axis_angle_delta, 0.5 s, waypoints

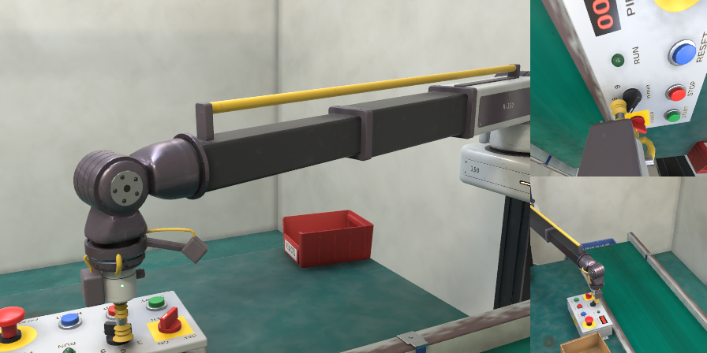R 1048 288 116, 0 0 -100, 0 -100 0, 40. Camera 1145 899 463, -41 -88 -24, -90 43 0

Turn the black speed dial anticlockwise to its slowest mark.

position: 0.1 0.0 2.0
